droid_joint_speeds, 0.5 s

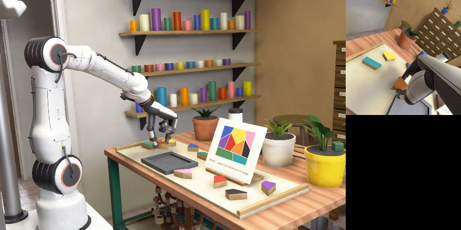R joints -23 -5 120 -30 36 22, 556 193 77, 0 -1 -100, 99 11 0, 20, tips 21 38 176, 21 95 178, 9 64 89, -15 60 80, -31 59 72. Torso joints 385. Base. Camera -204 -1054 483, 54 82 -20, 83 -56 -4

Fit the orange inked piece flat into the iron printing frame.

[0.33, -0.04, 0.05, 1.24, -0.01, -1.89, 0.96, 0.000, 0.000, 0.000, 0.000, 0.000, 0.000, 0.000, 0.000, 0.000, 0.000, 0.000, 0.000, 0.000, 0.000, 0.000, 0.000, 0.000, 0.000, 0.000]
